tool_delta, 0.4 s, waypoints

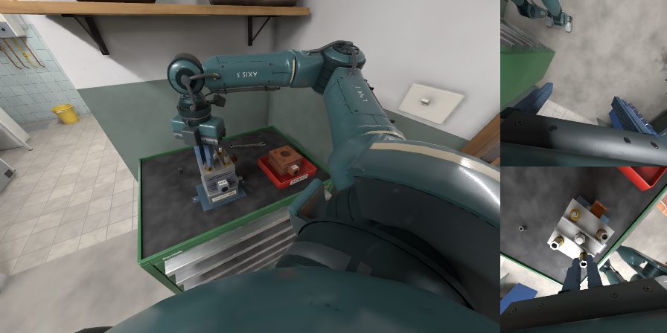R -118 288 346, 0 100 0, 96 0 -27, 12. L -521 187 -157, 0 100 0, -70 0 -72, 110. Base. Head -46 42. Camera 461, 0 67 75, 100 0 0

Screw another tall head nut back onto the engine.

R500500502500500577510 L500500500 B500500500 E500500
